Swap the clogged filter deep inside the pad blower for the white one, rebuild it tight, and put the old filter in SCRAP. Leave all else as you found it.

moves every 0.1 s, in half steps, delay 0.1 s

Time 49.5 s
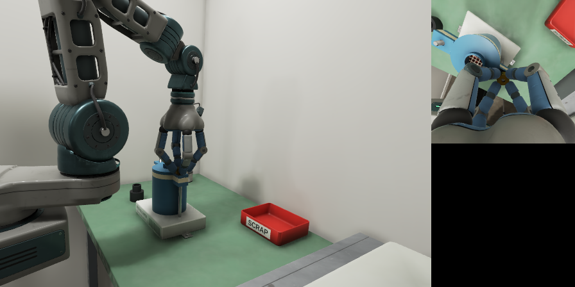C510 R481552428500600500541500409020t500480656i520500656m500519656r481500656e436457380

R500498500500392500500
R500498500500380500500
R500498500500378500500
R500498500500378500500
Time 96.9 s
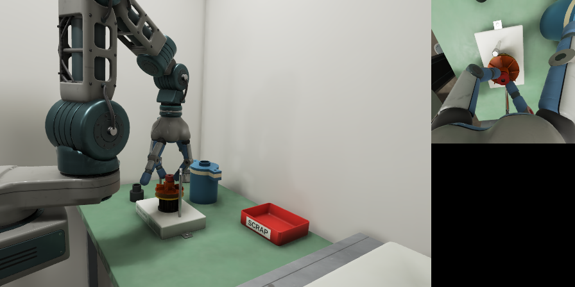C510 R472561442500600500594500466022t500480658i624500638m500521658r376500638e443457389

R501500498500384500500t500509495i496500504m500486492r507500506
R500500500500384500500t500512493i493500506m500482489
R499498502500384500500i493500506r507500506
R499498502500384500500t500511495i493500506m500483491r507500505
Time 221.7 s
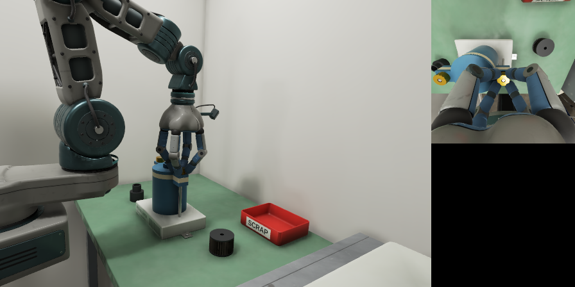C510 R481552428500600500476500403020t500481657i520500657m500520658r481500658e429458387

R500500500500418500500t500490500i510500500m500510499r490500499
R500500500500392500500t500492500i507500500m500508499r492500500
R501500498500380500500m500505499
R501500498500378500500t500499500m500501500
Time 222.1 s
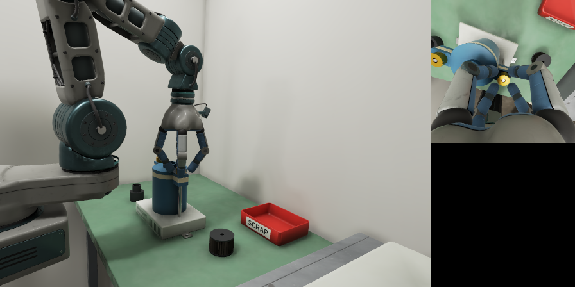C510 R481552428500600500525500403037t500472657i528500657m500528657r473500657e432458384

R500500500500378500500e524498475
R500500500500378500500
R500500500500380500500
R500500500500380500500
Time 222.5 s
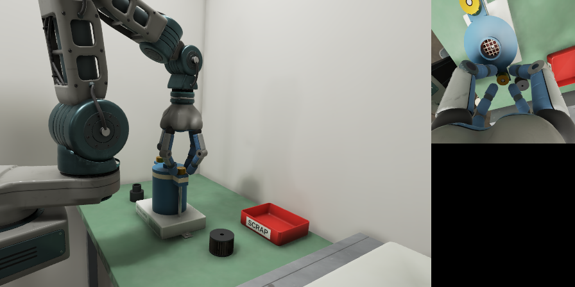C510 R481552428500600500591500459039t500471657i529500657m500529657r471500657e437457380

R500500500500378500500
R500500500499378502500
R500500500499380502500
R500500500500380500500
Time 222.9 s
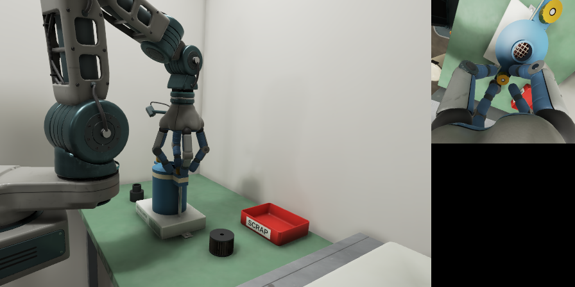C510 R481552428500600500590500544039t500471657i529500657m500529657r471500657e440457377

R500500500500378500500
R500498500500378500500
R500500500500378500500
R500500500500380500500
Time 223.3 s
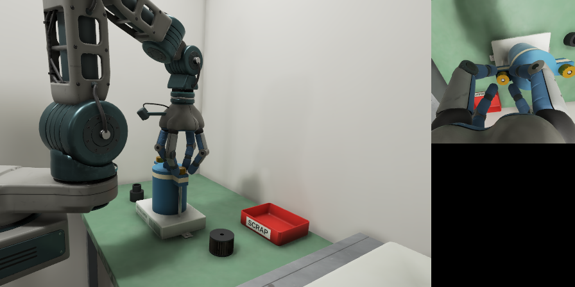C510 R481552428500600500522500597039t500471657i529500657m500529657r471500657e442457376

R500500500500380500500
R500500500500378500500
R500500500500378500500
R500500500500380500500
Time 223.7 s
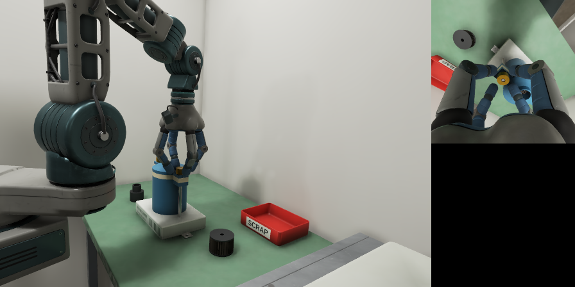C510 R481552428500600500439500579039t500471657i529500657m500529657r471500657e444457374

R500500500500380500500
R500498500500378500500t500505500i495500500m500494500r506500500
R500498500500378500500t500511500i489500500m500488500r512500500
R500500500500382500500t500511500i489500500
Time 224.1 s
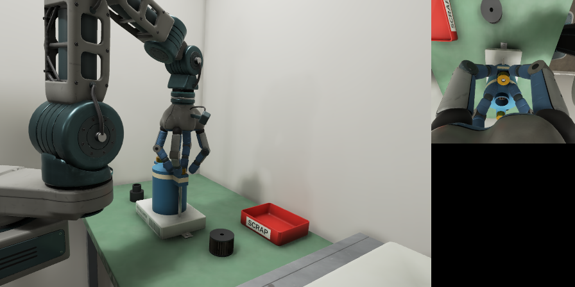C510 R481552428500600500400500503037t500472657i528500657m500528657r472500658e445457374

R500500500500404500500t500503499i496500499m500495498r505500498
R500500500500430500500t500506497i490500496m500490495r510500495
R500500500500462500500t500509495i485500492m500483491r516500491
Rt500510495i484500491m500483491r517500491
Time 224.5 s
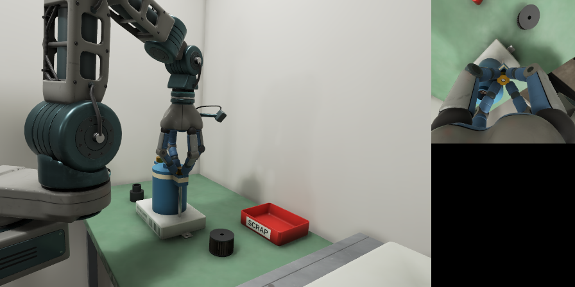C510 R481552428500600499422499437020t500480657i520500657m500520657r481500657e446457373

R500498500503498499500r516500492
Ri485500492m500484492
R500498500500500500500
hold
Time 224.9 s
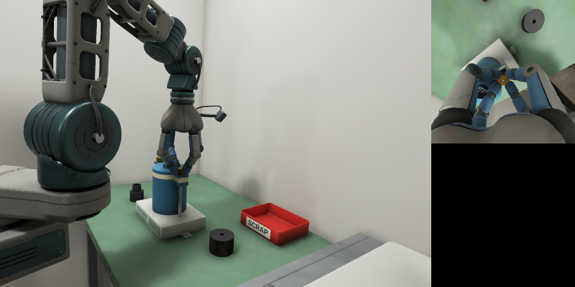C510 R481552428500600500426500432018t500482656i519500656m500519656r482500656e446457373

hold
R500498500500524500500t500510495i482500490m500481490r518500490
R500498500500550500500t500512494i480500489m500479489r520500489
R500498500500578500500
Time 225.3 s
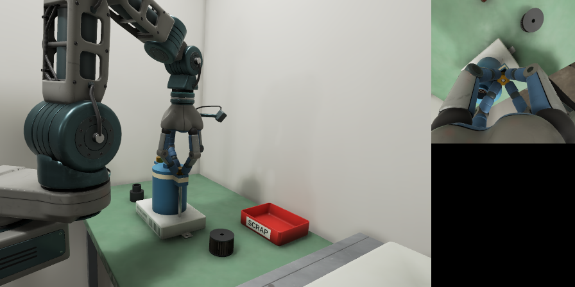C510 R481552428500600500422500437018t500482656i519500656m500519656r482500656e446457373

R500498500500600500500m500479488r521500488
R500498500500612500500e501500498
R500498500500614500500
R500498500500614500500
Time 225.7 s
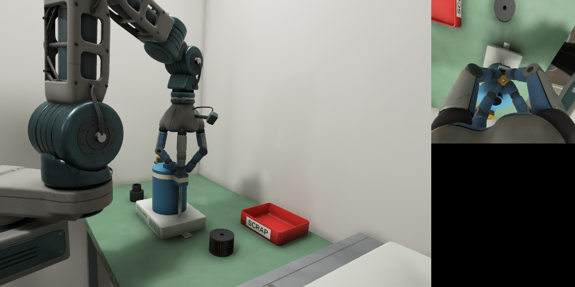C510 R481552428500600500400500499017t500482656i519500656m500518656r482500656e446457373

R500498500500614500500
R500498500500612500500
R500498500500612500500
R500498500500614500500
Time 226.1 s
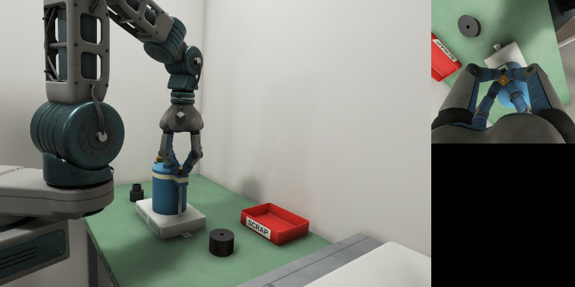C510 R481552428500600500432500573017t500482656i519500656m500518656r482500656e445457374

R500498500500614500500
R499498502500614500500
R499498502499614502500
R499498502499612502500
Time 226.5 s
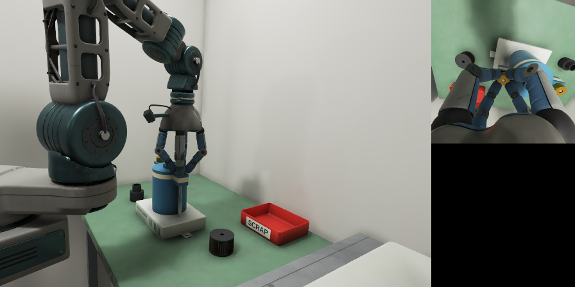C510 R481552428500600500497500600017t500482656i519500656m500518656r482500656e443457375

R499498502500612500500
R499498502500614500500e492502503
R499498502500614500500
R500498500500614500500
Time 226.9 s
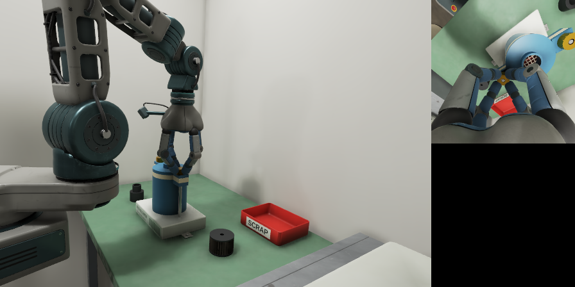C510 R481552428500600500579500562017t500482656i518500656m500518656r482500656e441457377

R500498500500614500500
R500498500500614500500
R502498501500614500500
R499498502500614500500
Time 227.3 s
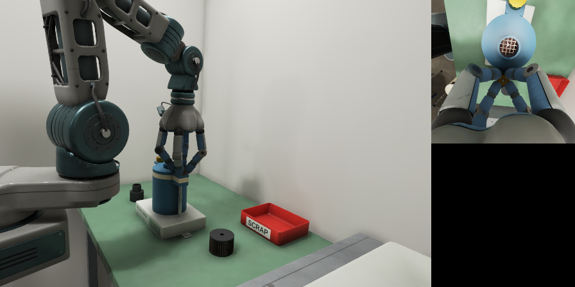C510 R481552428500600500600500495017t500482656i519500656m500518656r482500656e438457379

R499498502500614500500e485500511
R500498500500616500500
R500498500500612500500
R500498500498594499500
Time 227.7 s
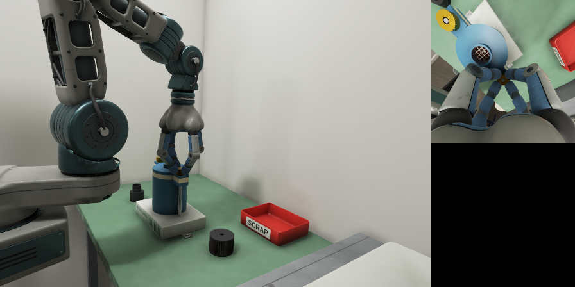C510 R481552428499600500556500417018t500481656i519500656m500519656r482500656e434458382

R502498501498570499500i478499487
R502498501500538500500
hold
Ri480499489
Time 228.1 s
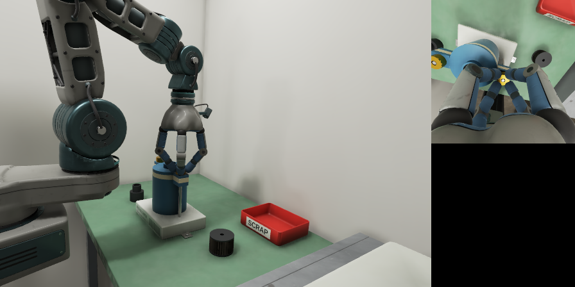C510 R481552428500600500509500400017t500482656i518500656m500518656r482500656e432458385

hold
Rt500509495i485499492m500484492r516499492
Rt500503499i495500498m500495498r506500498
Rt500499500i501500500m500501500r499500500
R500500500t500497500i503500500m500503500r497500500
Rt500495500i505500500m500505500r495500500
Rt500491501i509500501m500508500r492500500
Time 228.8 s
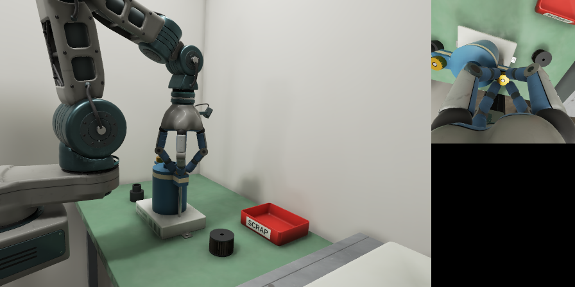C510 R481552428500600500508500400022t500479656i520500656m500521657r479500657e432458385

Rt500493501i507500501
Ri505500501
R500496500
R500484500
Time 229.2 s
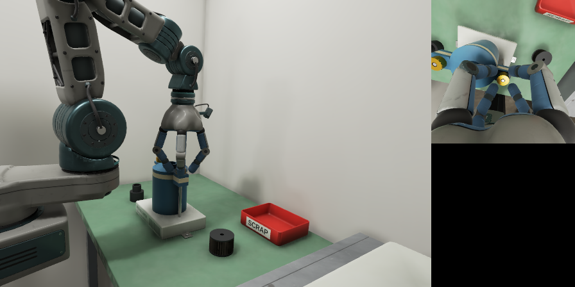C510 R481552428500600500508500400037t500472657i527500657m500528657r472500657e432458385

R499470502500498500500i501500500
R497456503500484500500t500499500
R495448507500462500500
R492454514500430500500e505500478
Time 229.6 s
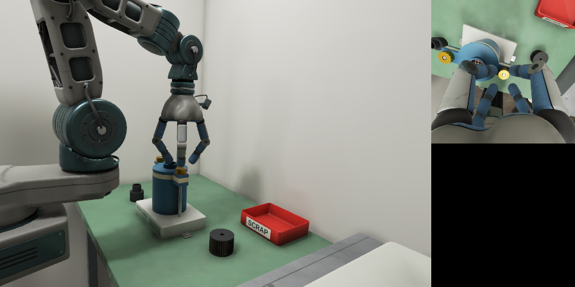C510 R481545429500600500516500401038t500471657i529500657m500528657r471500657e430458383

R488468519500404500500e518498479
R487484520500390500500
R486494522500386500500
R486498522500386500500
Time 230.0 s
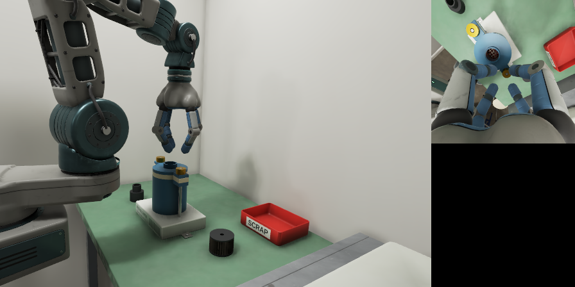C510 R478539433500600500576500435039t500471657i529500657m500528657r471500657e432458379

R486498522500386500500
R485500520500386500500
R486500522500386500500
R486500522499386502500
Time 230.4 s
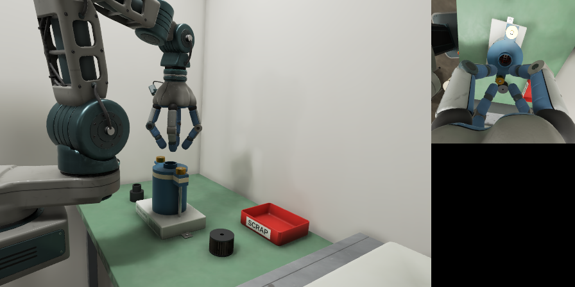C510 R475539437500600500599500513039t500471657i529500657m500528657r471500657e436458378

R486498522500386500500
R487498520500384500500
R485500520500384500500
R486500522500386500500
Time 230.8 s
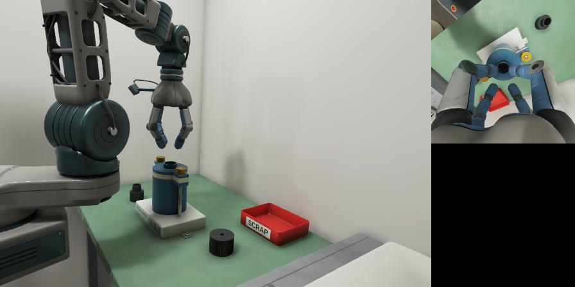C510 R472538442500600500556500583039t500471657i529500657m500528657r471500657e439457379

R486500522500386500500
R486498522500386500500
R486498522500386500500
R484500522500386500500
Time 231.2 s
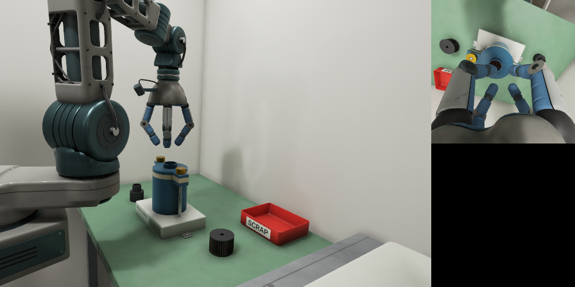C510 R469538446500600500477500597039t500471657i529500657m500528657r471500657e442457381

R484500522500386500500
R487500520500386500500
R487502520500386500500
R487512520500388500500
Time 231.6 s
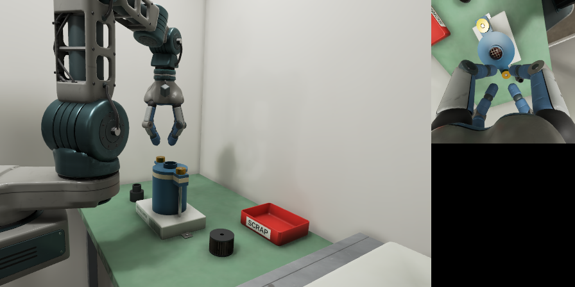C510 R466538451500600500412500548039t500471657i529500657m500528657r471500657e443457384

R487524520500394500500
R489542515502420501500
R494554508502452501500
R497550503500478500500
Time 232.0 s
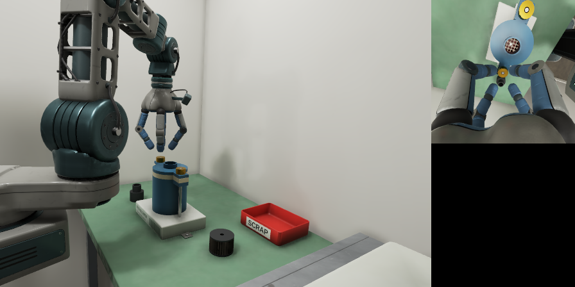C510 R464544454500600500401500487039t500471657i529500657m500528657r471500657e445457388

R499540502
R499522502
hold
hold
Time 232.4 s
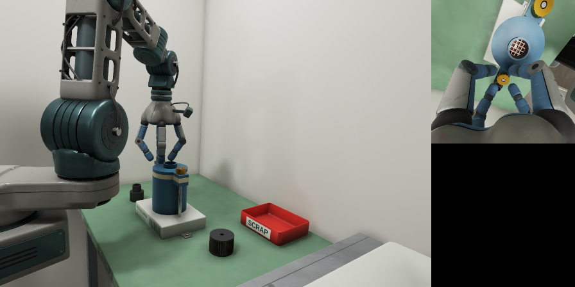C510 R463552455500600499403500478039t500471657i529500657m500528657r471500657e446458392

hold
Rt500505500i495500500m500495500r505500500
Rt500511500i489500500m500489500r511500500
Rt500511500i489500500r511500500
Rt500502499i496500499m500497499r504500499
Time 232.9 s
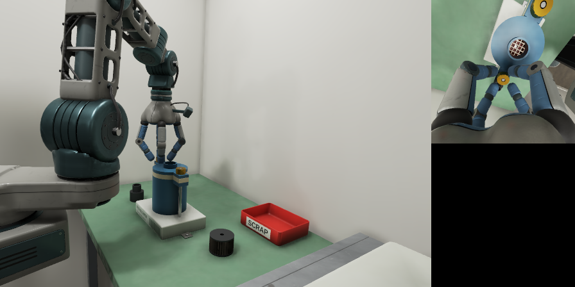C510 R463552455500600500402500478030t500475657i525500657m500524657r475500657e446458392

Rt500506497i489500495m500490495r510500495
Rt500510494i483500491m500484491r516500491
R500500500500504500500
R500498500501524498500t500510495i483500491m500485492r516500492
